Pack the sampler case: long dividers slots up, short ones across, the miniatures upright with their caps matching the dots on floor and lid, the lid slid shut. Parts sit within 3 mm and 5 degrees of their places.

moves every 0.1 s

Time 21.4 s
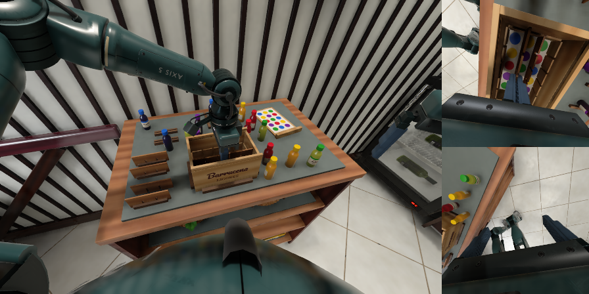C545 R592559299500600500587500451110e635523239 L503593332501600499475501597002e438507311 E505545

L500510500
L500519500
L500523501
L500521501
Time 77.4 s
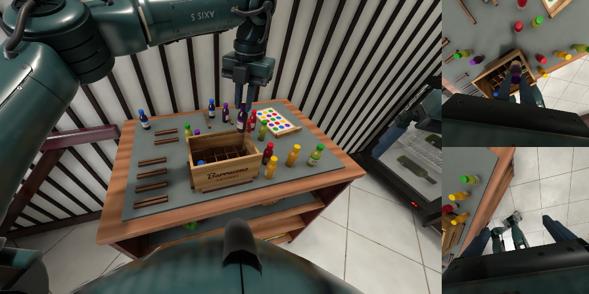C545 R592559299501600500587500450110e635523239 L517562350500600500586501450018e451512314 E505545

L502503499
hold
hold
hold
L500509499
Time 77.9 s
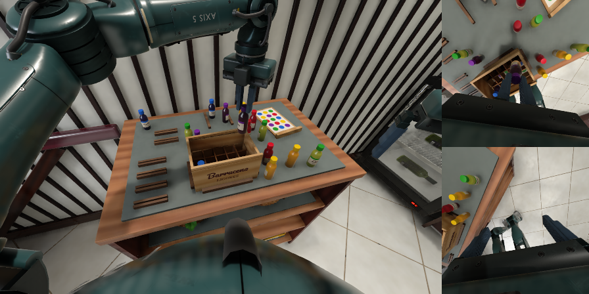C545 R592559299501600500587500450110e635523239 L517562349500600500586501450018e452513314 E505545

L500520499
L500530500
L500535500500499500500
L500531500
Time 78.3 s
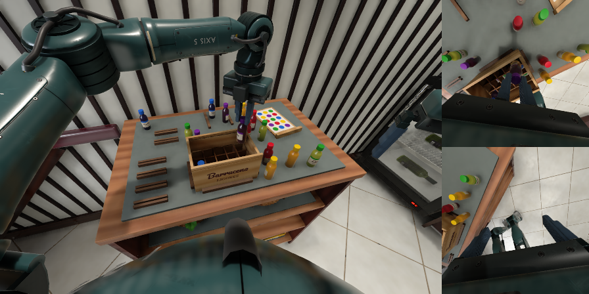C545 R592559299501600500587500450110e635523239 L517574349499600500587501450018e451518315 E505545

L500525500
L499525501
L500528501e500511502
L500525500e500508501
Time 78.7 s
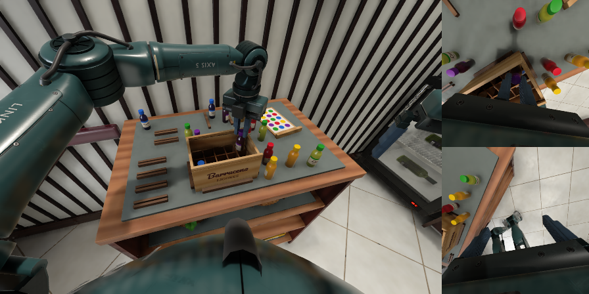C545 R592559299501600501587500450110e635523239 L517586349500600500587500450018e450524317 E505545

L500519499
L500510500
L500504500500500500510
L500502500500500500505
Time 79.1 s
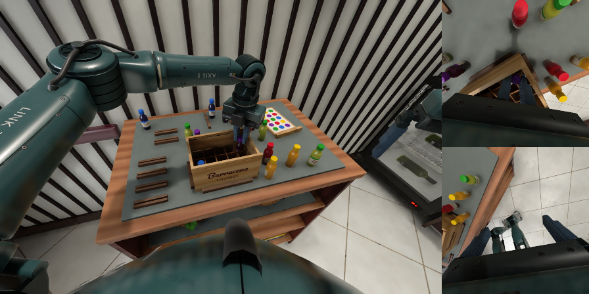C545 R592559299501600500587500450110e635523239 L517591349500600500587501450020e451526317 E505545

hold
hold
hold
hold
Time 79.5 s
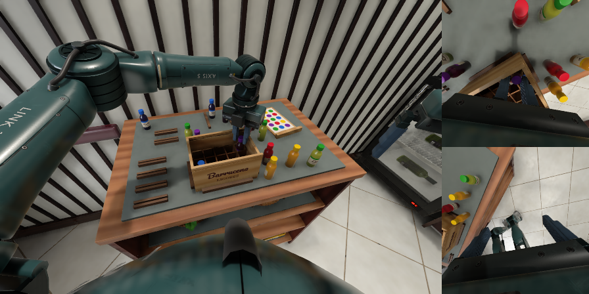C545 R592559299501600501587500450110e635523240 L517591349499600500587501450023e451526317 E505545

L501489500
L500476500
L496461502500497499500
L490454504500494500500
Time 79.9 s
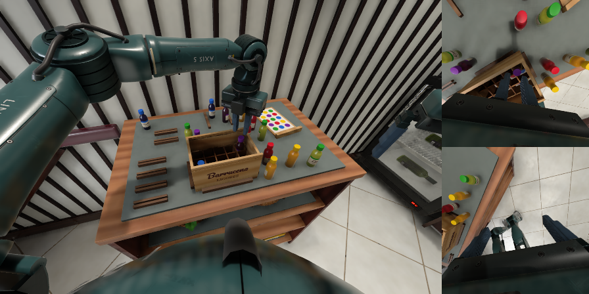C545 R592559299500600500587500450110e634523239 L516579350500600501588500453023e450521316 E505545

L481466507500488500500
L475484510500483500517
L471496512499481500500
L471499513499481500500
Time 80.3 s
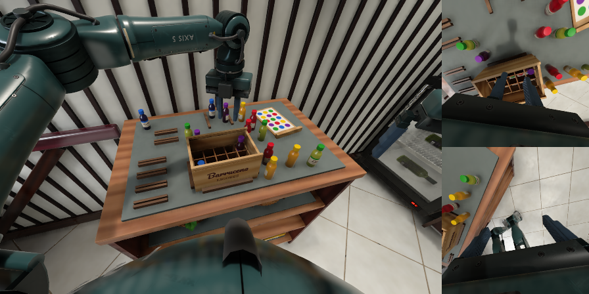C545 R592559299501600500587500450110e635523239 L505572354500600500597500476039e442517315 E505545

L471500513500481500500
L471500512500481500500
L471500512500481500500
L471500512500482500500
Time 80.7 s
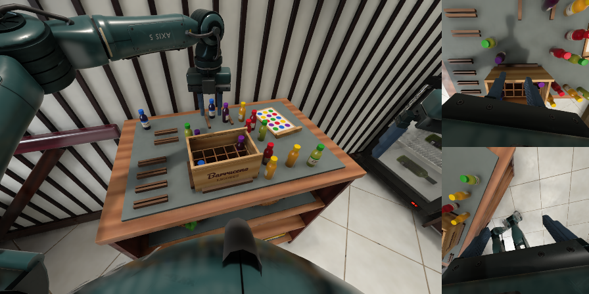C545 R592559299500600500587500450110e635523239 L492572360500600500600500505040e434517314 E505545

L471501513500482500500e484497496
L471502512500481500500
L472504512500481501500
L474506511500483501500
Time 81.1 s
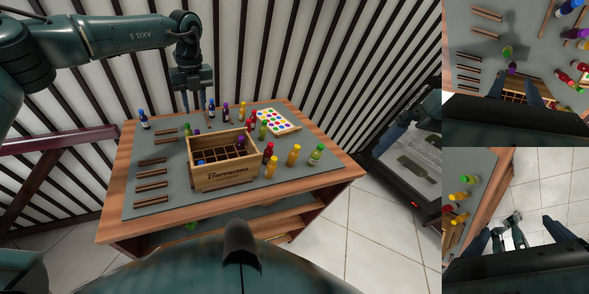C545 R592559299501600500587500450110e635523239 L480573365500600500594500533040e427516313 E505545

L477510510500485500500
L480514508500487500500
L486518506500491500500
L492520504500495500500
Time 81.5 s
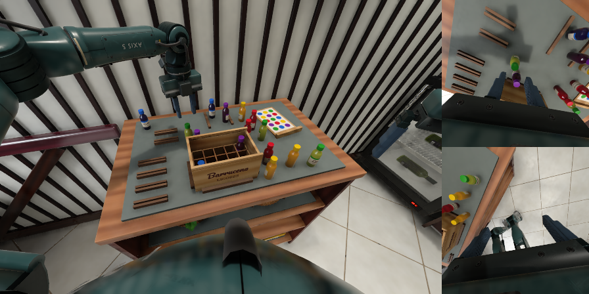C545 R592559299501600501587500450110e635523239 L472580368500600500588500548040e423519313 E505545

L496517502
L499512500
hold
hold
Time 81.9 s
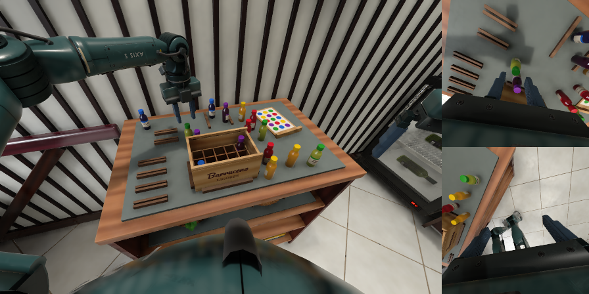C545 R592559299501600500587500450110e635523239 L472584368500600500587500549040e422522313 E505545

L500500500
hold
L500502500500500500489
L500510500
L499518500
L499520501
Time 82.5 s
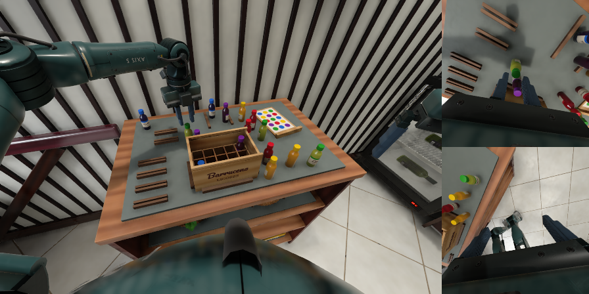C545 R592559299501600500587500450110e635523239 L472588368500600500587500549029e422524313 E505545

L500517501
L501510500
hold
hold
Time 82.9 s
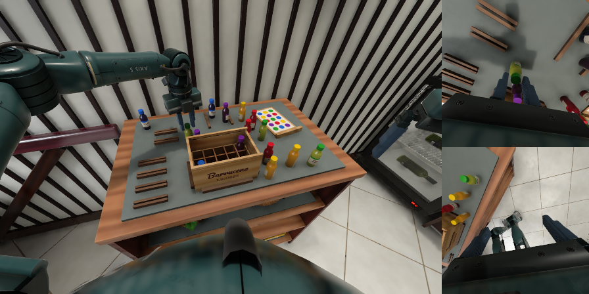C545 R592559299501600500587500450110e635523239 L472593368500600500587500549029e422526314 E505545

L499500500500499500471
hold
L500500500
hold
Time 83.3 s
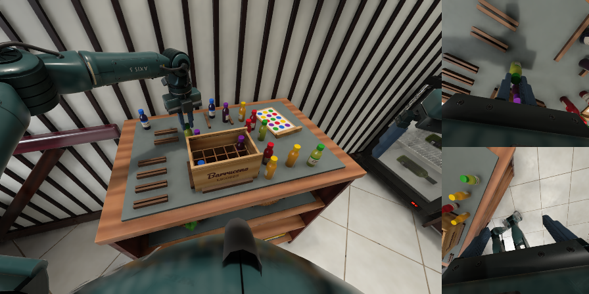C545 R592559299501600500587500450110e635523239 L471593368500600500587500550018e422526314 E505545

L500498500
L500489500
L500477499
L502463497500499500500
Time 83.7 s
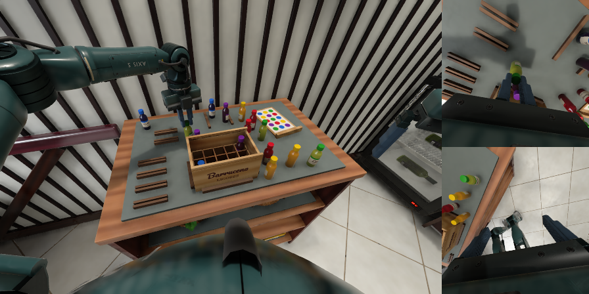C545 R592559299501600500587500450110e635523239 L471588368500600500587500550017e422524313 E505545

L503453493500497500500e499475494
L505450487500494500500
L508454481500490500500
L511465474500486500500
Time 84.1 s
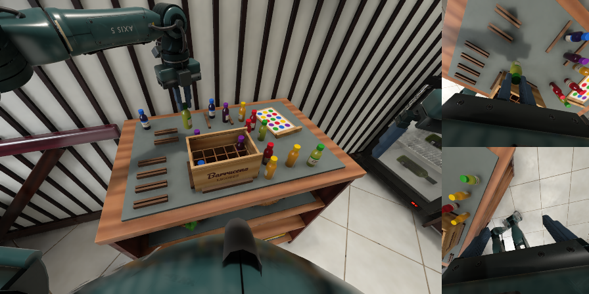C545 R592559299501600500587500450110e635523239 L474568363500600500582500558017e421513310 E505545

L513477469500483500500
L513489469499483500500
L512496471499484500500
L511500475500486500500
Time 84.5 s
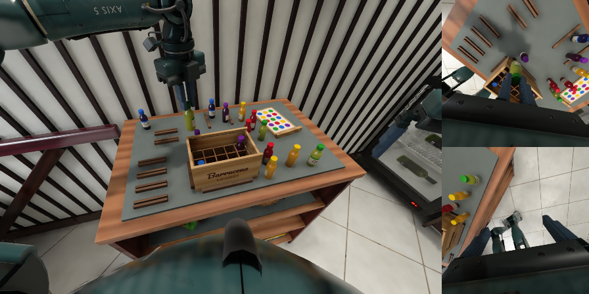C545 R592559299501600500587500450110e635523239 L479561350499600500565500576017e418508307 E505545

L510500478500488500500e498491495
L508500482499490500500
L506500486500492500500
L504502491500495499500
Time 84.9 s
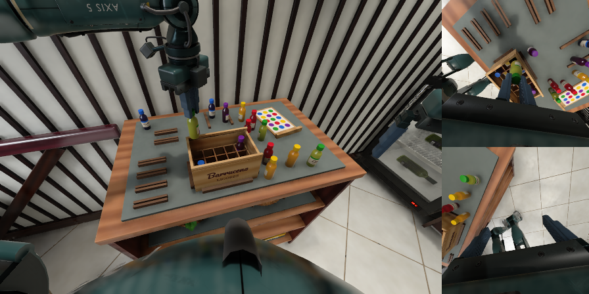C545 R592559299501600500587500450110e635523239 L483561342499600500552500585017e417505306 E505545

L502503495
L501502498499499500500
hold
L500500500500500500500
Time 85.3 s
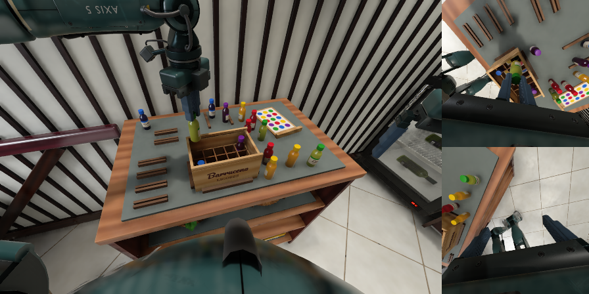C545 R592559299501600500587500450110e635523239 L483562340500600499550501586017e417505306 E505545

hold
L500502500
L501509500
L500519500500500501500
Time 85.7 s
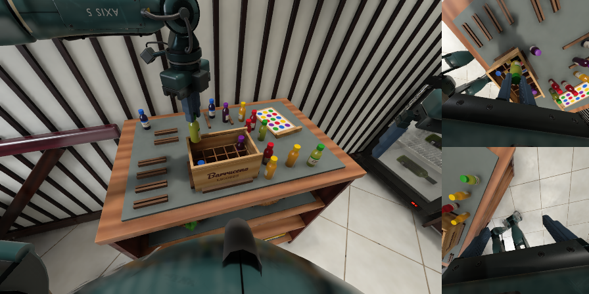C545 R592559299501600501587500450110e635523239 L483564340500600500550500586017e417506306 E505545

L500530500
L500535500
L500531500
L500525500
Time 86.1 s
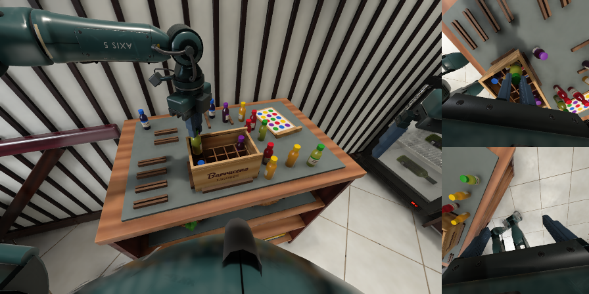C545 R592559299501600500587500450110e635523239 L483577340499600499551501586017e417512308 E505545

L500525500
L500528500e502509504
L500524500
L500518500
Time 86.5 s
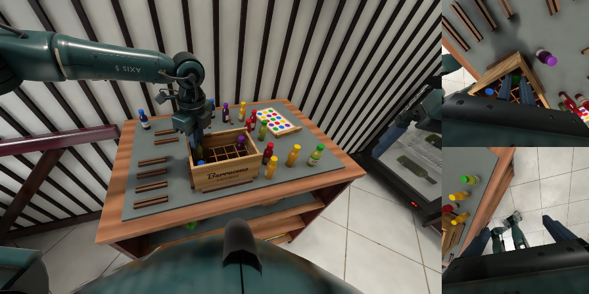C545 R592559299501600501587500450110e635523239 L483588340499600500550501586017e418516310 E505545

L500510500
L500505500500500500510
L500501500500500500506
hold
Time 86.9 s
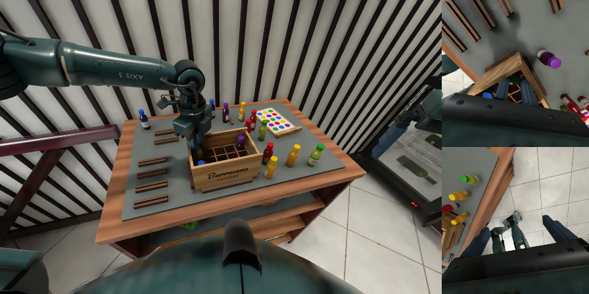C545 R592559299501600501587500450110e635523240 L484591340499600500551500586026e418517311 E505545

hold
hold
hold
L500489500
L500474501
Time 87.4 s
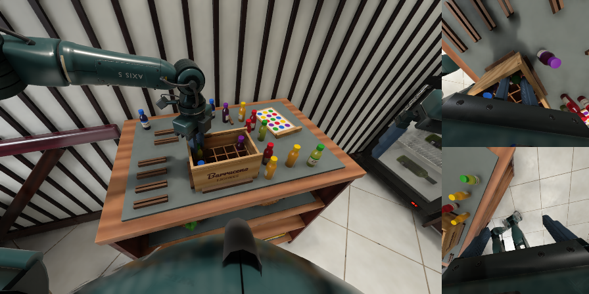C545 R592559299501600500587500450110e635523239 L483589340499600500551501586023e418517310 E505545

L500459503
L499454509
L496469526
L494490540500500500517e513501505
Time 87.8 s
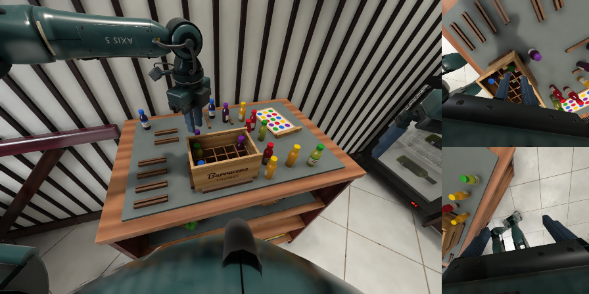C545 R592559299501600501587500450110e635523240 L483573346499600500550500586023e418511309 E505545

L494508541e515508508
L496518532e513512508
L497523520
L499523509
